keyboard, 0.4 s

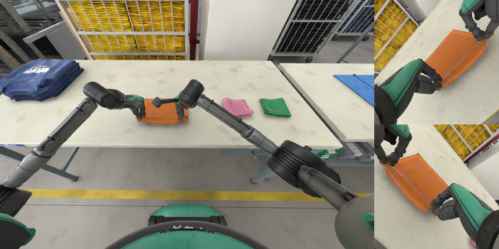R -28 427 387, 0 100 -1, -25 1 97, 0, tips 14 37 125, 24 50 126, 6 50 125, -10 43 56, -22 42 51. L -210 427 384, 0 100 -1, -26 -1 -97, 0, tips 14 -39 125, 24 -50 126, 6 -51 125, -10 -43 56, -22 -42 51. Base. Head 0 45. Camera 1282, 0 79 61, 100 0 0

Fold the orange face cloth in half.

R> a1 r21 w24 k3 L> a1 r20 w25 k3 j1
